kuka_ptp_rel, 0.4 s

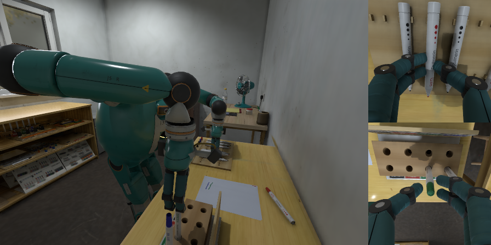R joints 51 101 -42 104 99 -83 106, 396 -482 162, 0 -3 -100, 9 -100 3, 19, tips 0 -19 146, 12 18 147, -12 18 147. L joints 75 33 -64 103 70 -95 -10, 409 33 39, -1 0 -100, 1 100 0, 7, tips 0 13 145, 12 -11 146, -12 -11 146. Torso joints 466. Base. Camera 501 -767 428, -30 91 -28, 95 32 1

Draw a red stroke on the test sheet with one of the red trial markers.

R: PTP_REL {A1 2.84, A2 0.98, A3 2.22, A4 -1.20, A5 2.13, A6 -4.93, A7 -0.81}
R: GRIP(19.9)
L: PTP_REL {A1 0.61, A2 -1.40, A3 6.36, A4 -3.07, A5 7.40, A6 0.68, A7 1.38}
L: GRIP(0.0)
